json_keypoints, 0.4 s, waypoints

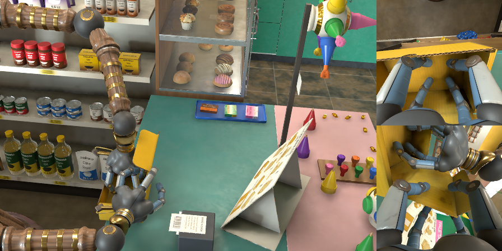R 782 -185 162, 26 96 -5, 45 -8 89, 68, tips 0 -45 180, 43 0 179, -1 42 179, -42 0 179. L 694 -70 21, -1 1 -100, -60 80 1, 56, tips 0 38 179, 38 0 179, -1 -38 179, -38 0 179. Base. Camera 917 -1304 1140, -1 83 -56, 100 3 3
{"right": {"points": [751.0, -301.1, 167.3, 762.7, -181.9, 122.7, 802.3, -188.9, 200.8], "thumb": [0.0, -45.4, 179.5], "index": [43.1, -0.3, 179.1], "middle": [-1.1, 42.1, 178.7], "ring": [-42.0, -0.2, 178.6]}, "left": {"points": [695.2, -71.0, 141.3, 671.4, -39.2, 21.8, 717.5, -100.0, 20.8], "thumb": [0.0, 37.7, 178.7], "index": [38.2, 0.5, 179.0], "middle": [-0.9, -38.2, 178.6], "ring": [-37.6, -0.2, 178.8]}, "base": [0.0, 0.0, 0.000]}

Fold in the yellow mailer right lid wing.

{"right": {"points": [742.1, -315.5, 173.3, 748.3, -198.6, 125.5, 797.6, -202.8, 188.0], "thumb": [0.0, -39.2, 177.5], "index": [37.1, -0.3, 177.1], "middle": [0.6, 37.5, 177.8], "ring": [-38.0, -0.2, 177.6]}, "left": {"points": [694.4, -72.7, 133.1, 667.8, -36.8, 14.3, 717.5, -102.9, 12.0], "thumb": [0.0, 37.9, 178.8], "index": [40.3, -3.5, 180.0], "middle": [6.1, -44.2, 182.6], "ring": [-38.2, 0.2, 178.7]}}
